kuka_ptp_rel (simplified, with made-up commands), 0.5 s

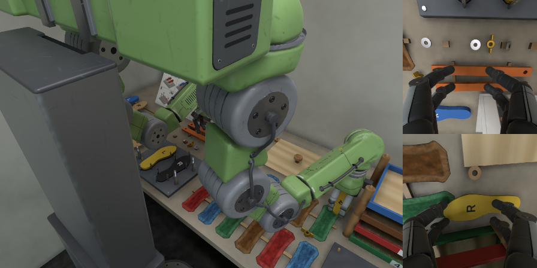R joints 20 -3 30 79 140 120 123, 502 -346 25, 16 -4 -99, 98 -6 16, 80, tips 18 -48 147, 18 48 147, -18 48 147, -18 -49 147. L joints 1 -8 39 81 121 147 29, 473 201 60, 0 0 -100, 1 100 0, 55, tips 19 35 146, 18 -35 146, -18 -36 146, -18 36 146. Torso joints 735. Base. Camera -219 -382 709, 60 54 -59, 66 -75 -1

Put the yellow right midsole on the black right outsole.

R: PTP_REL {A1 -0.27, A2 1.32, A3 -0.55, A4 -0.92, A5 0.52, A6 -0.71, A7 0.68}
R: GRIP(80.4)
R: SET_thumb({thumb_x 0.0, thumb_y 0.4, thumb_z -1.2})
L: GRIP(55.0)
